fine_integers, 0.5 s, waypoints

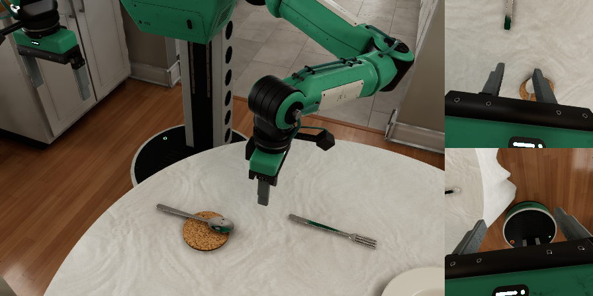R 596 11 245, 0 0 -100, 0 -100 0, 110. L 570 456 103, 0 2 -100, 100 0 0, 46. Camera 1088 576 673, -69 -29 -66, -39 92 0
59613,1141,24532,31396,-5,-36,11000,57036,45605,10294,-22133,-22131,-219,4611

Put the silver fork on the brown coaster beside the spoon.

59610,1153,24539,31405,-2,-15,11000,53686,54293,11359,-22217,-22235,-122,4611
